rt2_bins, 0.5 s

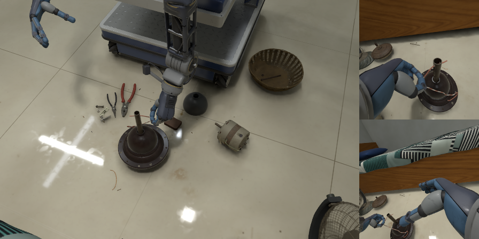R 627 -156 447, 18 87 -46, 97 -23 -6, 81, tips 13 -10 103, 18 89 104, 3 90 105, -11 90 102. L 658 125 210, 11 -53 -84, -83 -51 22, 0, tips 15 -34 91, 16 -42 92, 6 -38 53, -8 -36 47. Camera 1116 410 1000, -51 -21 -83, -38 92 0

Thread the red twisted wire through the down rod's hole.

0 128 128 128 128 128 128 0 128 128 128 128 128 128 128 128 128 128 128 128 133 126 138 179 169 105 255 128 128 128 128 128 128 128 128 128 128 128 128
